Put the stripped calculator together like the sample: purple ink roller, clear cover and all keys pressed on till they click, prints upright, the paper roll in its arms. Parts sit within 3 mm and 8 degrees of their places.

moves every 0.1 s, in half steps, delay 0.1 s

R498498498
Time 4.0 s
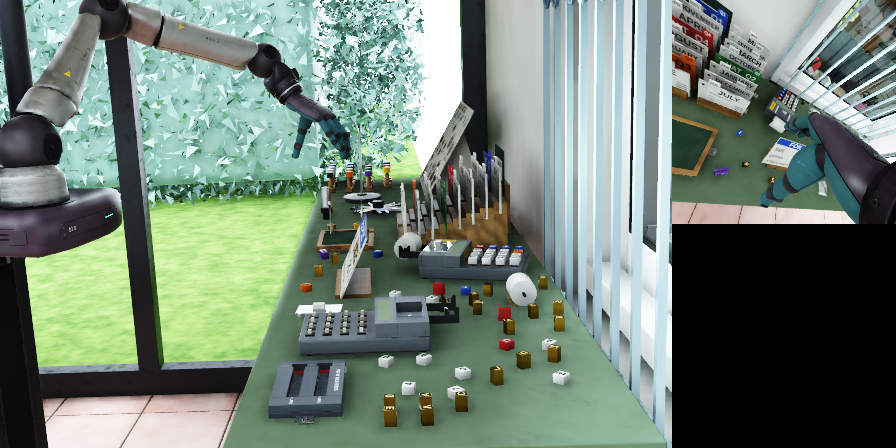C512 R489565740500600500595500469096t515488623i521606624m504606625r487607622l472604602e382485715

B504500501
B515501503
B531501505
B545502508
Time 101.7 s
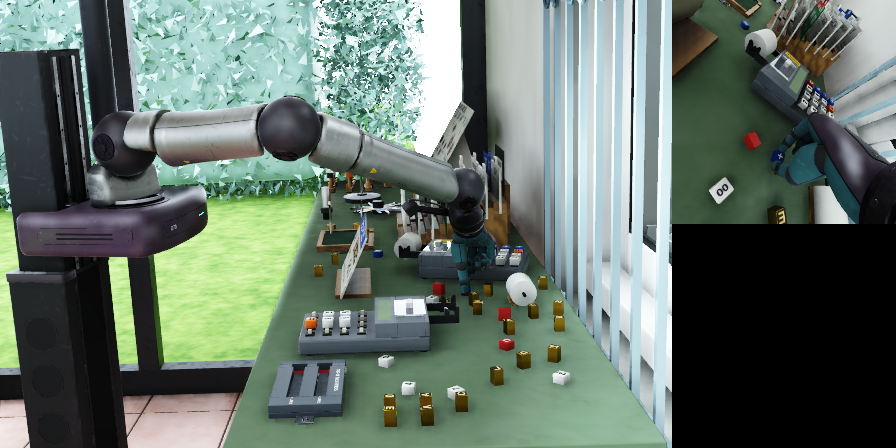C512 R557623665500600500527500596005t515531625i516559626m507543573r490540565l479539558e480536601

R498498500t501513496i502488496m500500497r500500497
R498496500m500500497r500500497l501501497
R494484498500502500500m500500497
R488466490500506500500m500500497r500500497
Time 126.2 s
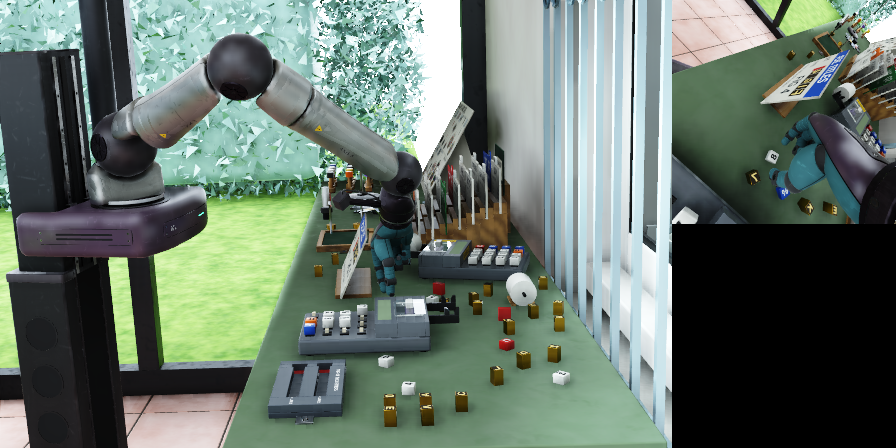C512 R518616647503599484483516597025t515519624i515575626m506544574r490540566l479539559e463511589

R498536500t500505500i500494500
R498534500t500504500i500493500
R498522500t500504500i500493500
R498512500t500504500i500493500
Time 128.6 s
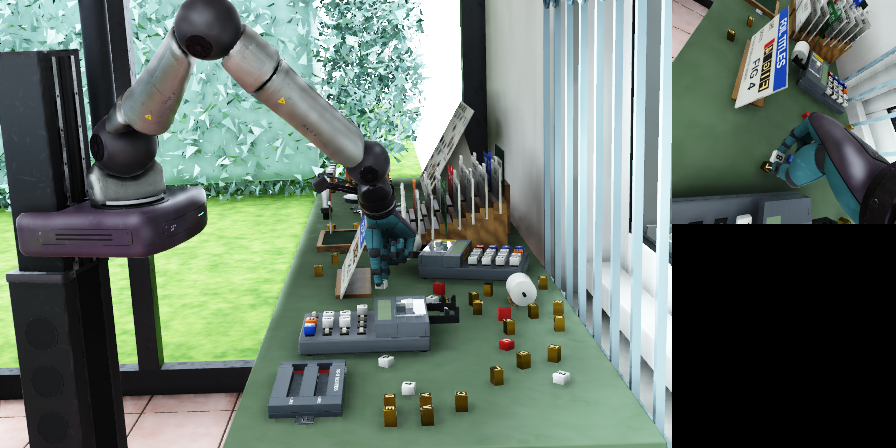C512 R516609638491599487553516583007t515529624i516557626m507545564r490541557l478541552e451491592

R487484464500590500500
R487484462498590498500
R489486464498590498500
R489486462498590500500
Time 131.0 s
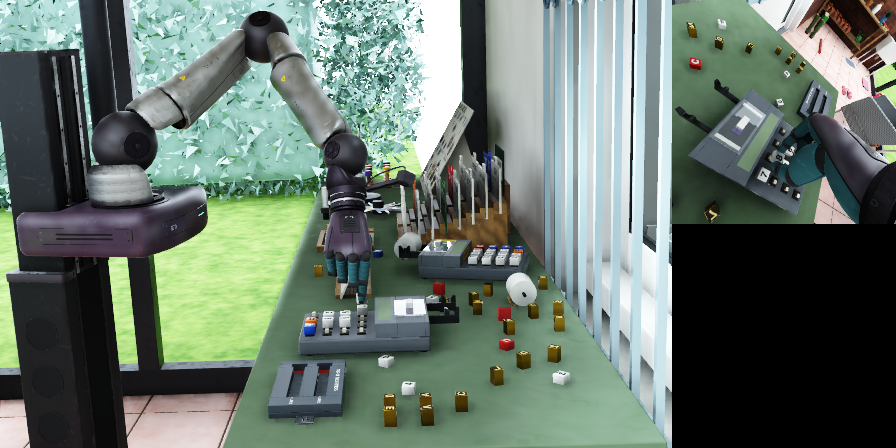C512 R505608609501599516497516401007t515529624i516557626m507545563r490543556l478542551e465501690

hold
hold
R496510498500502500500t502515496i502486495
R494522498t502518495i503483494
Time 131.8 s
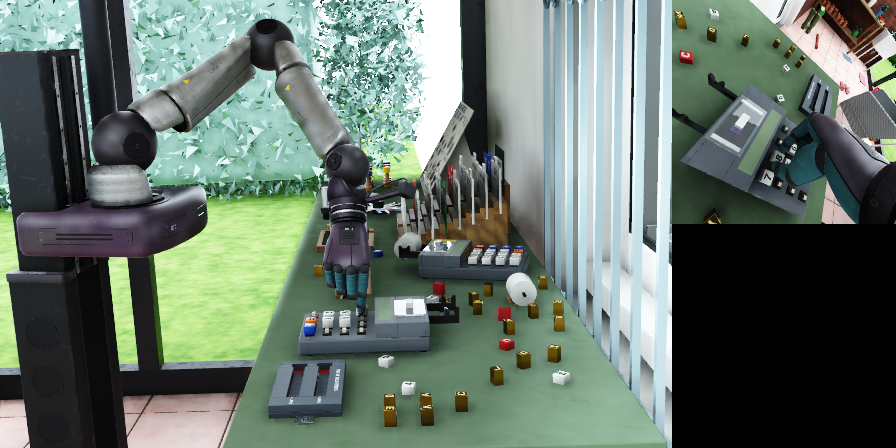C512 R505613609501599515494515401006t515530624i516557626m507545563r490543556l478542551e468505689

R498522498
R498518498
R498516498
R498510500
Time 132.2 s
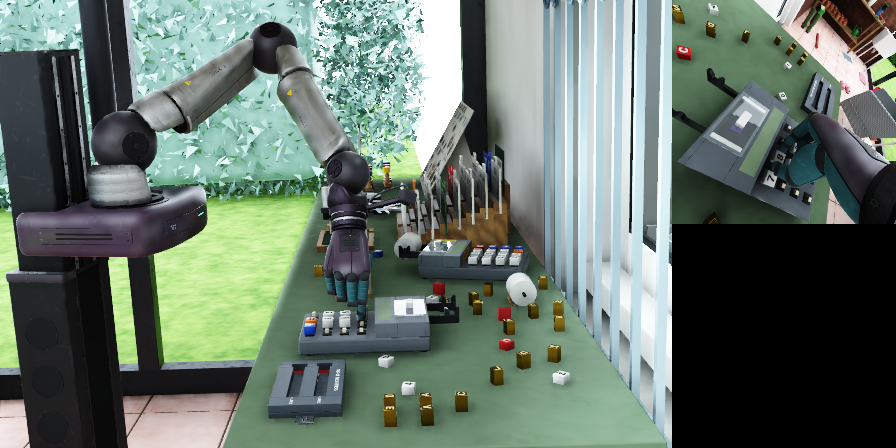C512 R505616608501599515494515401006t515529624i516556625m507545563r490543556l478542551e469506689

R498500500
R498492500
hold
R498494500
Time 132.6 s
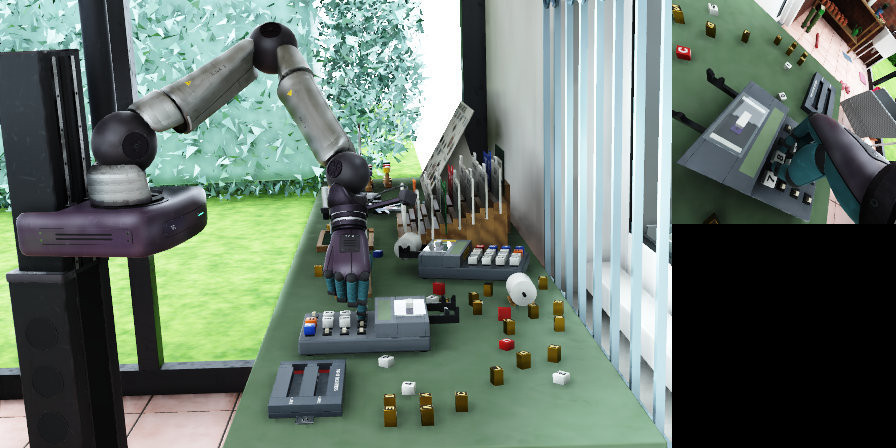C512 R505615608501599515493515401007t515529624i516556625m507545563r490543556l478542551e469506689

hold
R498496500
hold
hold
hold
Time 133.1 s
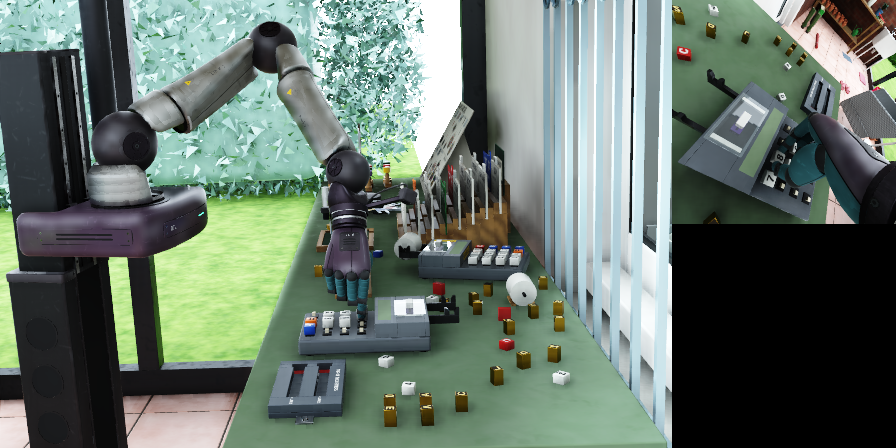C512 R505615608501599515493515401006t515529624i516556625m507545563r490543556l478542551e469505689

R498506500t502522493i503481493
R498512500t503525491i504478491
R498516500t503525491i504477490
R498518498
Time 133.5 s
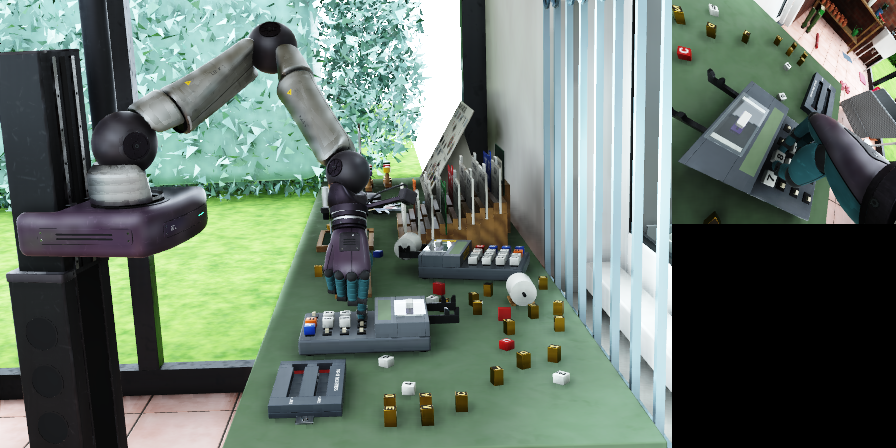C512 R505615609501599515494515401006t515530624i516557626m507545563r490543556l478542551e469506689

hold
hold
hold
hold
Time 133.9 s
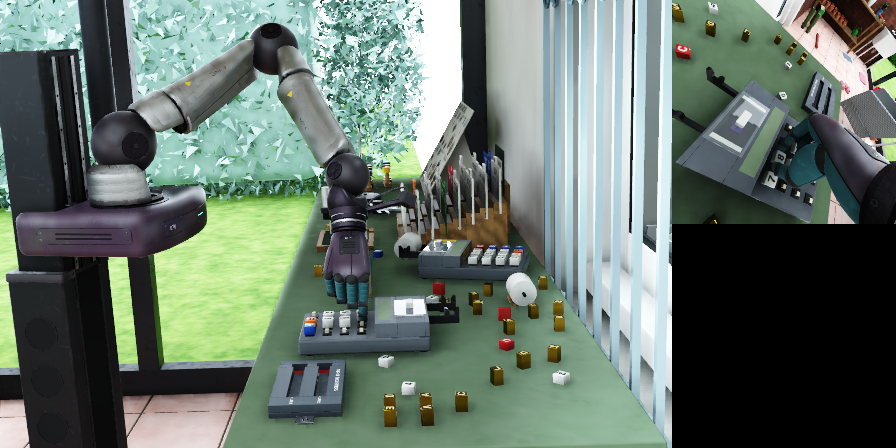C512 R505616608501599515493515401006t515529624i518555625m507545563r490543556l478542551e469506689

R498500502t503520494i501484493
R498492502t501507498i500495498
R500490504t500499500i500501500
R500490504t500496500i500503500
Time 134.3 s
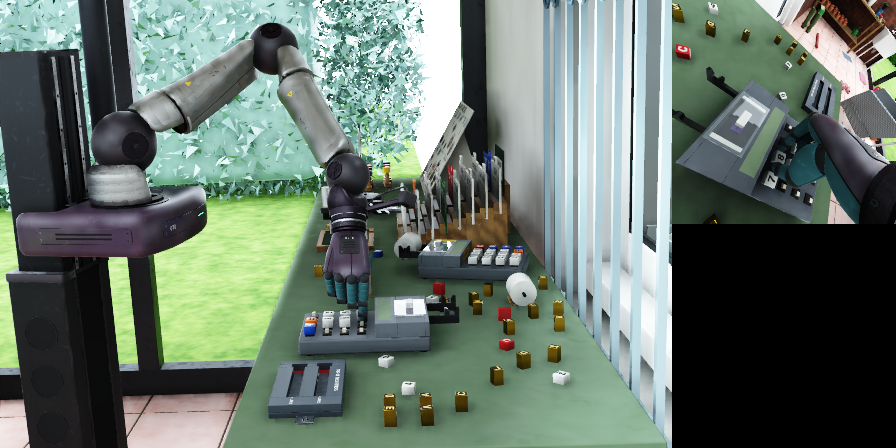C512 R505616608501599515493515401007t515529624i518556625m507545563r490543556l478542551e469506689

R500490504t500495500i500503500
R500488504498500500500
R500478506484500502500t500494501
R498470510470500501500t500494501
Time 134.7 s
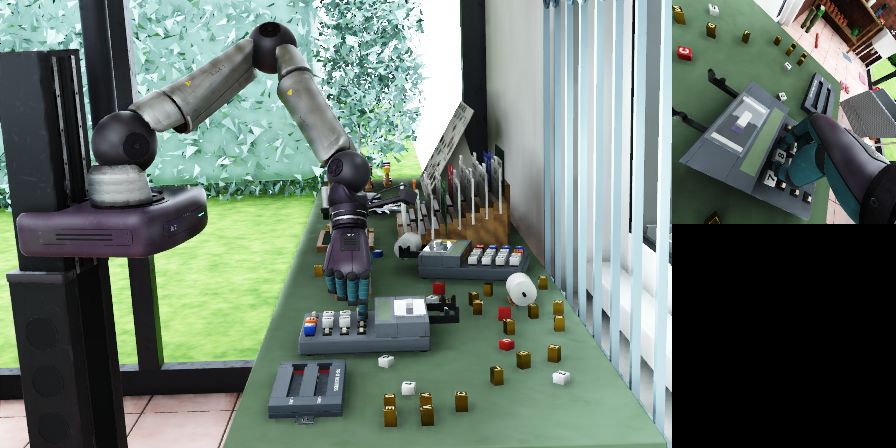C512 R505615609501599515493515401009t515529624i518561626m507545563r490543556l478542551e468506689

R498472510470498501500t500494501
Ri500501500m500500501r500500501
R498490500490500500500t500504500i499503500m500499505r500499502l500499501
Rt500506500i498504500m500498507r500498506l501498505
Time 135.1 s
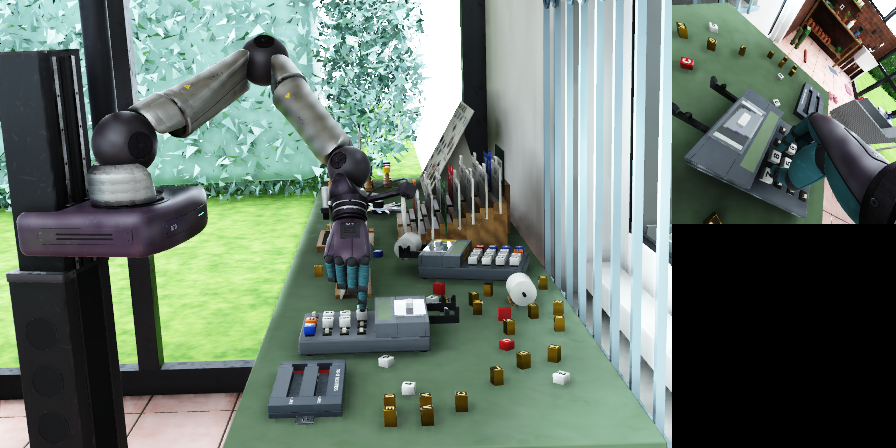C512 R505611610500600501494501400016t515522625i518561626m507545563r490543556l478542551e463513701

Rt500506500m500498508r500499504l500498504
Rm500500503r500499506l501498506
R498498498500498500500t500506500i500494500m500501505r500499506l501499505
R498502498500494500500t500506500
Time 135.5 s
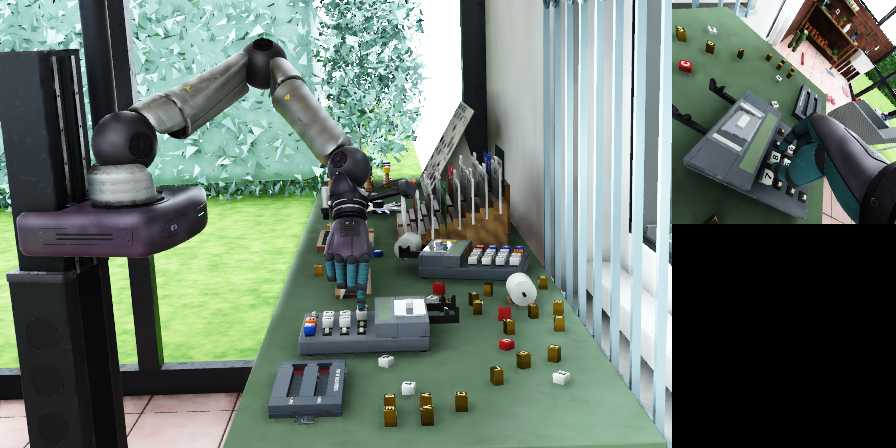C512 R505611610500600500494500400010t515528625i516564626m507543571r490541561l478540555e463513701

R498504498500490500500t500506500l500500502
R498506498500486500500t501510497i501490497m499500500r500500499
R498506500500484500500t500502500i500500499m499500500r499500500
R498508500500486500500i500502500r499500500
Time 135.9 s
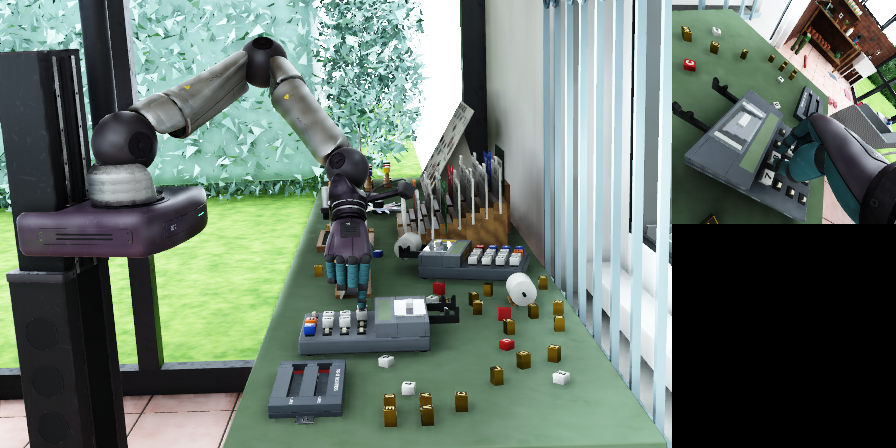C512 R505611610500600500498500400000t515536624i516557625m506544574r490540566l479539559e463512701

R498508500r500500501
R498508498
R498506498500500500500
R498502498500506500500
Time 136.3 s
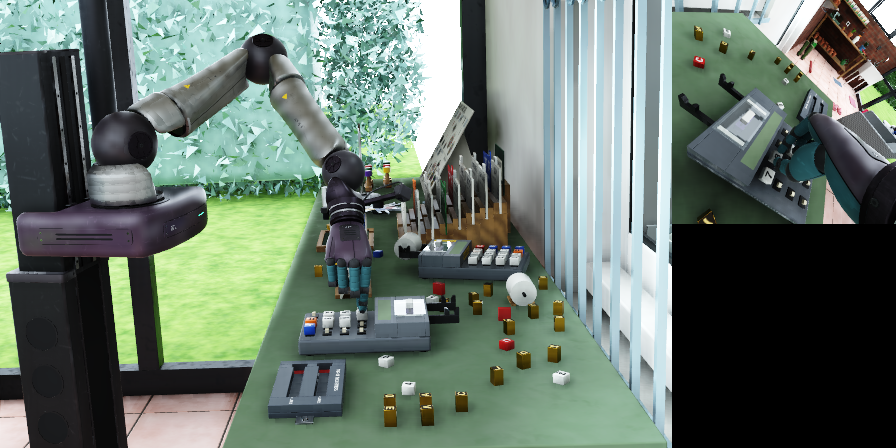C512 R505612610500600500504500400000t515536625i516558625m506544574r490540566l478539560e463511700

R498500500500510500500
R498500500500514500500i499501500
R498500500500514500500t500500499
R498500498
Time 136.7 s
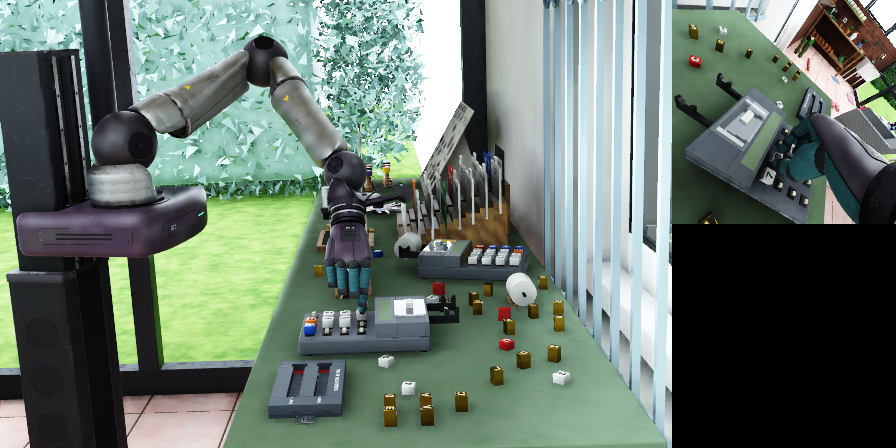C512 R505613610500600500500500400000t515536625i516558625m506544574r490540566l478539560e463513701

Ri500500501
Rt500499500
R496500498500502500500t501506498i501494498m500500499r500500499
Rt502515495i503486494m501500497r500500497l501500498
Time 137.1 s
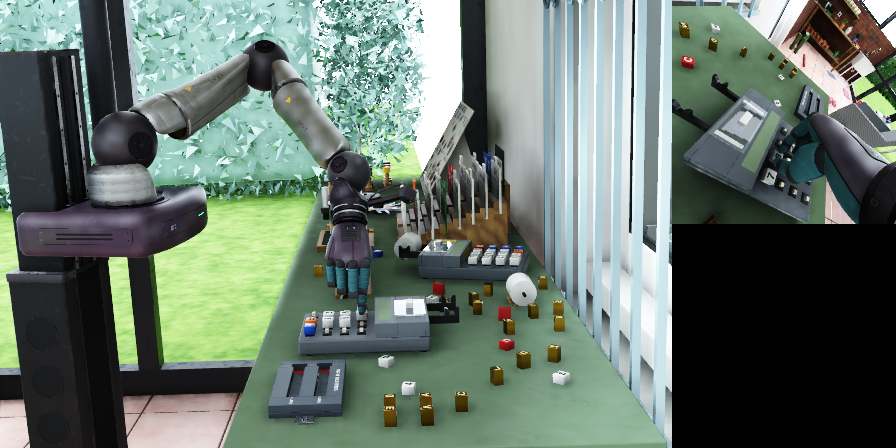C512 R505613610500600500495500400001t515535624i516558626m506544574r490540566l478539560e464514701

Ri502486494
Rt501514496i502488495m500500497r500500497l501501497
R498506500t502515495i502487495m500500497r500500497
R498510500500498500500t501513496i502488496m500500497r500500497l501500497
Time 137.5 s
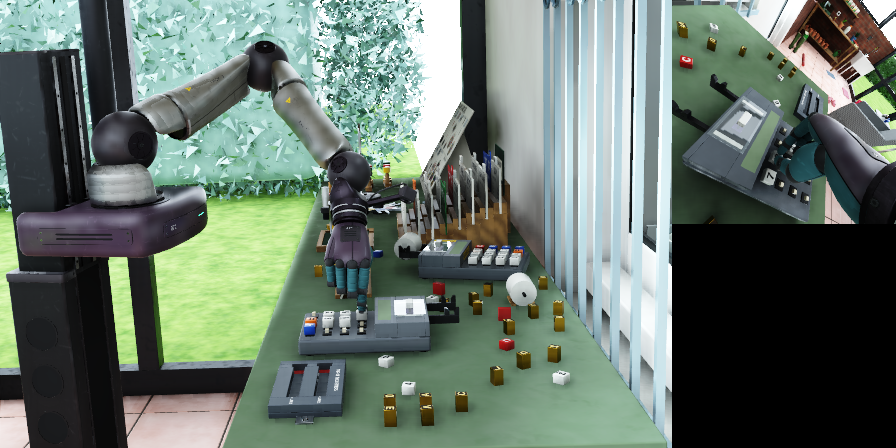C512 R505613610500600500495500400000t515538623i516555624m507544571r490540563l479539557e464515701

R498516498t501509497i501492497m500500497r500500497l500500498
R498522498t501506498i500494498m500500497r500500497l500500498
R498520500502500500500t501504499i500497499m500500497r500501497l500500498
Rt501503499i500499499m500500497l500501498
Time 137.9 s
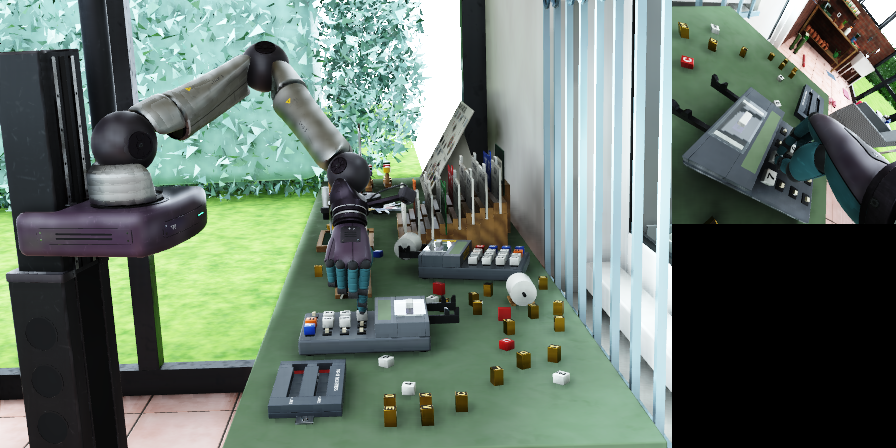C512 R505613609500600499496499400000t514538624i516554624m506544567r490540559l479540554e464515701

R496520502502500500500t501502500i500500499m500500499r500502500l500501499
Rt501501500i500501500m500500501l500501501
Rt501502499i500499500m500500503r500500502l500500502
Rt502506498i501494499m500500502
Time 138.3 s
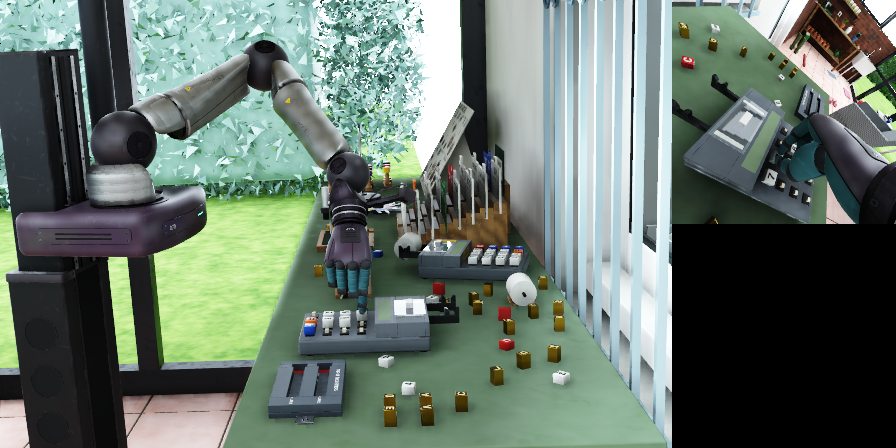C512 R505613610500600500496500400000t514539623i516555624m507544566r490542559l479541553e464514701

R498518500t502509497i501492497m500500501r499500500
R498508500t501503499i500499499m500500501r499500501
R498496502t501491501i499511501m500500502r500499503l500500502e496504506
R496486500t501482501i499518501m500501504r500498504
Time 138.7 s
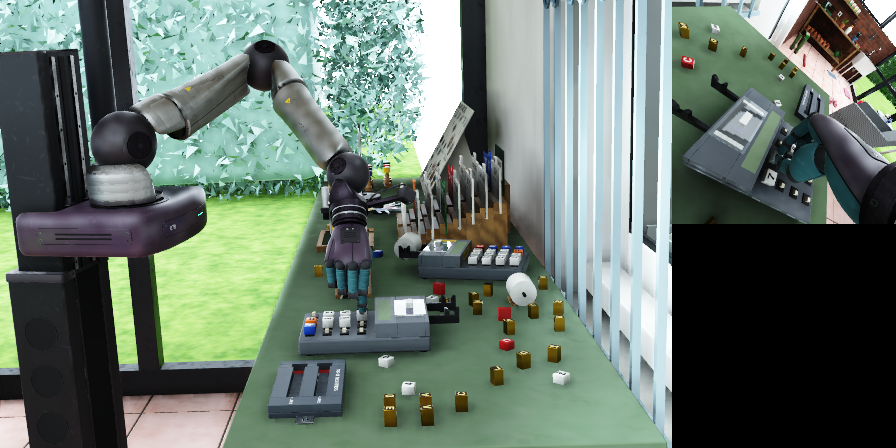C512 R505613610500600500496500400000t514538623i516556623m507544569r490541561l478540555e464514701

R498472502t501479502i499520502m500500502
R506454512498506500500t500485501i499512501m500500502r500500502l500500502
R519444528498512500500t500494500i500504500m500500502r500500502
R549452561494526500500t500499500m500499503
